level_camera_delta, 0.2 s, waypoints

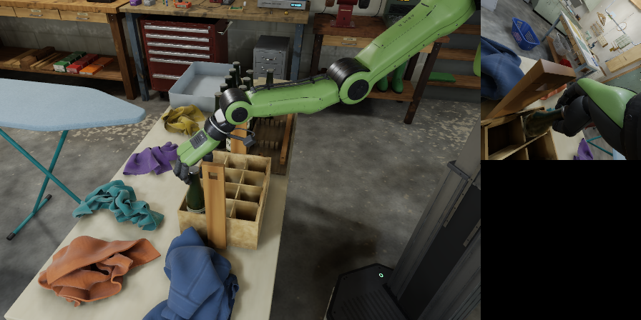R -116 558 648, -12 97 21, -87 0 -49, 21, tips 15 29 124, 24 65 126, 7 64 125, -11 43 56. Base. Camera 773, 0 61 79, 100 -1 0

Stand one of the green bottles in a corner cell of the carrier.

R500502500501501500504t500497500i500502500m500502500r501500500
